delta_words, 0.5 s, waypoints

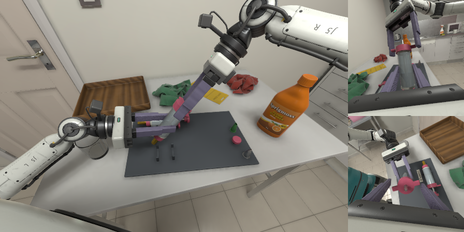R 27 257 295, -56 82 -14, 21 30 93, 105. L -14 316 284, 95 18 24, 25 -1 -97, 45. Base. Head 14 45. Camera 1360, 0 71 70, 100 0 0

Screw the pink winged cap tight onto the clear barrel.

R right 1 tipaway 34 ccw 50 tipleft 9 L up 1 tipaway 0 close 10 B500500500
